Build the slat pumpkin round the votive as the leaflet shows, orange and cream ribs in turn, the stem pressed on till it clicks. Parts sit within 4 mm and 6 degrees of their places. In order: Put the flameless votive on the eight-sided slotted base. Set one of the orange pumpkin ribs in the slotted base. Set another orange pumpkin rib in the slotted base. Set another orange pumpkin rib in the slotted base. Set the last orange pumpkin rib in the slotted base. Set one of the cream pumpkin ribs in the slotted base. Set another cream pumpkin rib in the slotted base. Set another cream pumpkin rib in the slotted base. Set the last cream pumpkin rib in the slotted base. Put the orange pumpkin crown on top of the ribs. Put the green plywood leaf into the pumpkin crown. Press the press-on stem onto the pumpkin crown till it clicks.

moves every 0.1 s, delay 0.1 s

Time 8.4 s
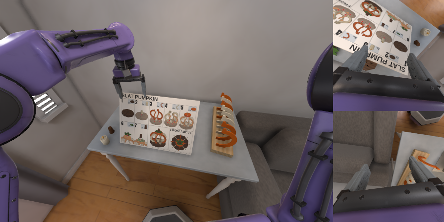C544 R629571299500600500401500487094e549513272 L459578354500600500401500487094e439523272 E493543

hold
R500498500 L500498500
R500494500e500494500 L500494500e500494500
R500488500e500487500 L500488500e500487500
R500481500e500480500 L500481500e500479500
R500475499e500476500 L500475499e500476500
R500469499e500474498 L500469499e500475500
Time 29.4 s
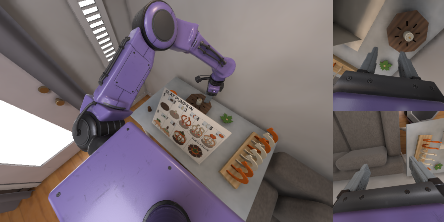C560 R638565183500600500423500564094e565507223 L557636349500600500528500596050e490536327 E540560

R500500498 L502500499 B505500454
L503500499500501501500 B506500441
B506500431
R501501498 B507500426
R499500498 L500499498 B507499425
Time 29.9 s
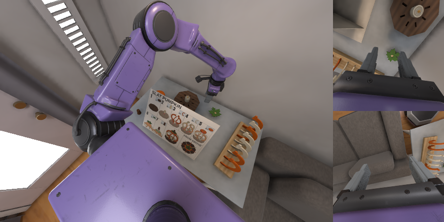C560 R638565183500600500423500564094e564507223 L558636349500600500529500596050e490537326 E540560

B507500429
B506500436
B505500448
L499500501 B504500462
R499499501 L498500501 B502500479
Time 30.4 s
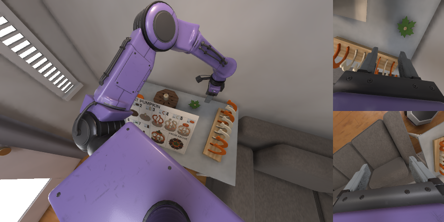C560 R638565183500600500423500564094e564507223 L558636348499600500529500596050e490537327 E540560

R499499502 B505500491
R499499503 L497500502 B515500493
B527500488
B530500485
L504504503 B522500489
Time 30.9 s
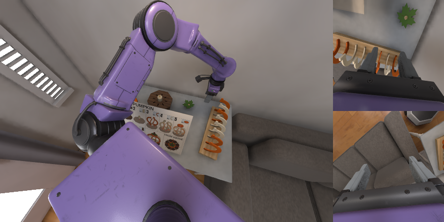C560 R639565183501600500423500564094e566507225 L558635349500600501529499596050e492537328 E540560

hold
hold
hold
hold
hold
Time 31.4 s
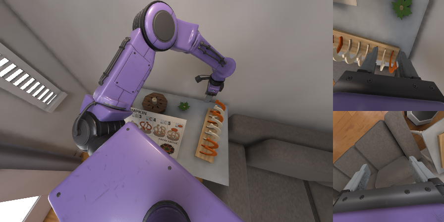C560 R638565183500600500423500564094e565507224 L557636349499600500529500596050e490537327 E540560

hold
hold
hold
hold
hold
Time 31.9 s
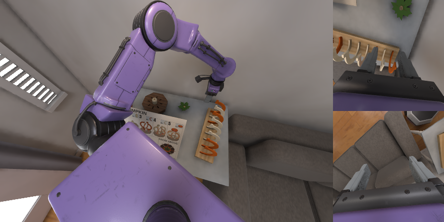C560 R638566183500600500423500564094e564507223 L557637349499600500529500596050e489537326 E540560

hold
hold
L508503494500501500474
L514506486500503500500
L524510475500505500500
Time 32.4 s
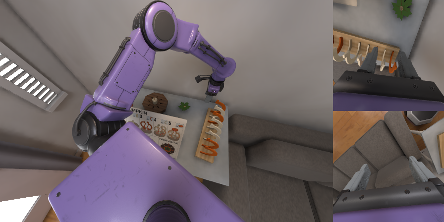C560 R638565183500600500423500564094e564507223 L558637348499600500529500596050e490537326 E540560

L531513469500506500500
L534514467500506500500
L532513469500505500500
L525510476500504499500
L519507482500503499500
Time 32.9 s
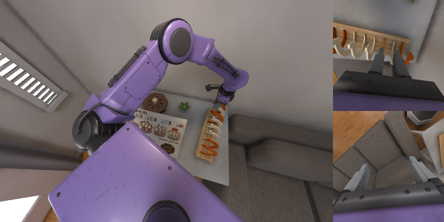C560 R638565183500600500423500564094e564507223 L570642336499600500537500593024e501543321 E540560

L510504490
L504502495
hold
hold
hold
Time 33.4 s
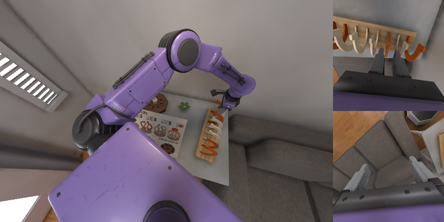C560 R638565183500600500423500564094e565507223 L576644331500600500539500592024e505546318 E540560

L498508500
L497516500
L497527499
L499530500
L500528500500499500500
L500522500
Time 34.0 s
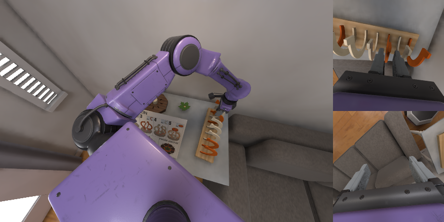C560 R638565183500600500423500564094e565507223 L575652331499600500539500592024e507550319 E540560

L500512500
hold
hold
L500500500
L500500500500500500476
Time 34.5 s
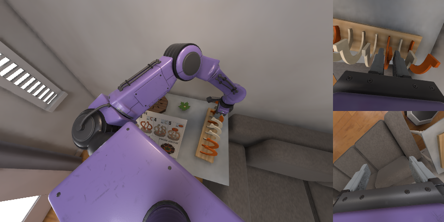C560 R638565183500600500423500564094e565507223 L575658331500600500538500592024e508553319 E540560

hold
hold
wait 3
L500490500
L498480501500499500500
L494467503500496500500e487476503
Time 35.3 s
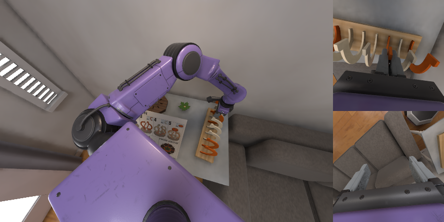C560 R638565183500600500423500564094e565507223 L575656331500600500538500592009e508553319 E540560

L486462505500490500500
L470462512500478500500
L453468519499465500500
L439476524499456500500
L433482525499451501500
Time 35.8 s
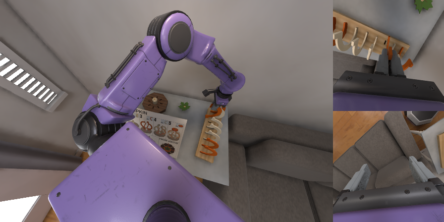C560 R638566183500600500423500564094e564507223 L563641336501600500509500600009e499538320 E540560

L431486526499450501500
L431488526499449501500
L431489526500449501500
L431489526500449501500
L431489526500449501500
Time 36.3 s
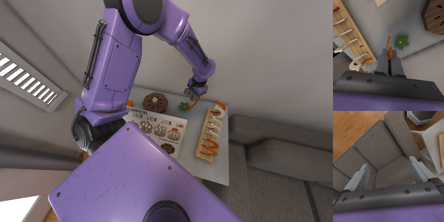C560 R638565183500600500423500564094e565507223 L533635347501600500437501577009e483522317 E540560

L431488526499449501500
L431488526499449501500e472485492
L431488526500449501500e473487492
L431489526500449501500e477489492
L431489526500449501500
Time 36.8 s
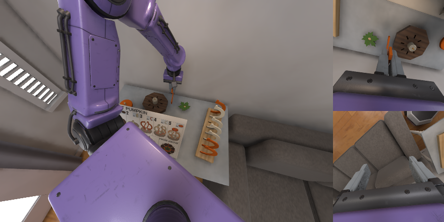C560 R638565183500600500423500564094e565507223 L503629358501600500401501510009e469513313 E540560

L432490527500449501500
L432493527500449501500
L432503527500450501500
L433515527500451501500
L438527527500452501500
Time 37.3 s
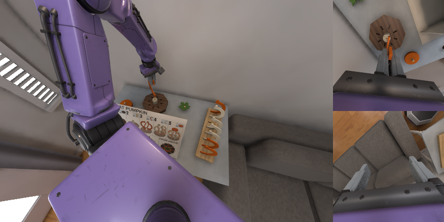C560 R638565183500600500423500564094e565507223 L473627370501600499422500437009e462511313 E540560

L449534526501455501500
L475537516501463501500
L502537506501473501500
L515532498501483501500
L514525497501490501500
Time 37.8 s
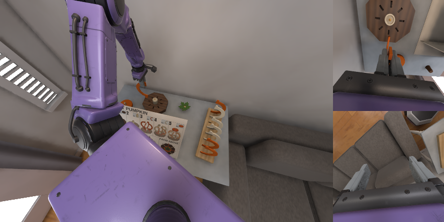C560 R638565183500600500423500564094e565507223 L460642377501600499469500405009e463520324 E540560

L506515498
hold
hold
hold
hold
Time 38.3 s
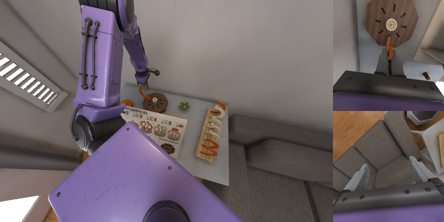C560 R638565183500600500423500564094e565507223 L462648376500600500475500403009e467524328 E540560

hold
hold
L501501500
L502503500500500499500
L502505499
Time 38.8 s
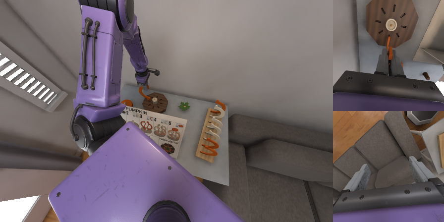C560 R638565183500600500423500564094e565507223 L462648376500600500475500403009e466524328 E540560

L502506499
L501506500
L500506500
L500506500
L500507500
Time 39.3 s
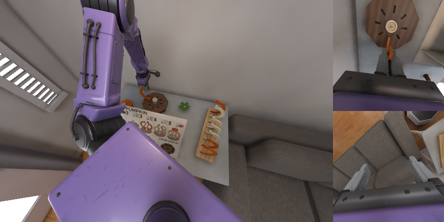C560 R638565183500600500423500564094e565507223 L463650376501600500475500403009e466526329 E540560

L500506500
L500506500
L500506500
L500507500
L500506500
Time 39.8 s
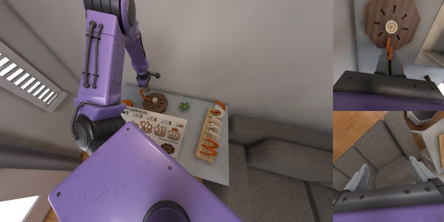C560 R638565183500600500423500564094e565507223 L463653376501600500475500403009e466528331 E540560

L500506500
L500506500
L500506500
L500505500
hold
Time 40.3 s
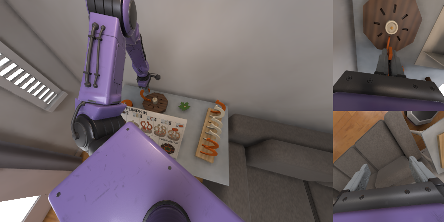C560 R638565183500600500423500564094e565507223 L463656376501600500475500403009e466530332 E540560

hold
hold
hold
L500500501
hold
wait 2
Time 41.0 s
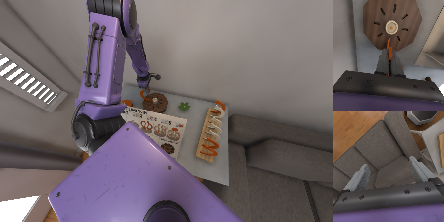C560 R638565183500600500423500564094e565507223 L463656377501600500475500403009e466530333 E540560

hold
L500501500501500500513
hold
L500500500500500500500
hold
L500498500
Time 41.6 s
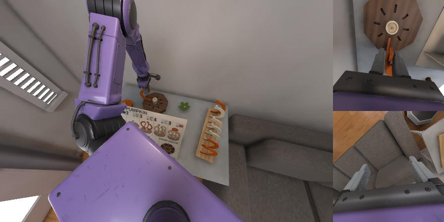C560 R638565183500600500423500564094e565507223 L463656376501600500475501403022e466530332 E540560

L500491499
L501482498500501500500
L508469497500507500500
L518461496500514500500
L535467493500527500500
